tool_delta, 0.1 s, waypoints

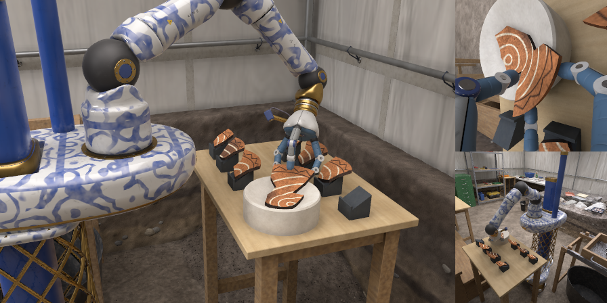R 153 444 989, -26 73 -63, 30 69 66, 57, tips 0 -25 146, 36 21 147, -37 21 147. Base. Camera 529, 0 37 93, 100 1 0

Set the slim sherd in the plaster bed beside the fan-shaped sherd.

R499508492500500500513t500482501i501500500m499500500 B500500500
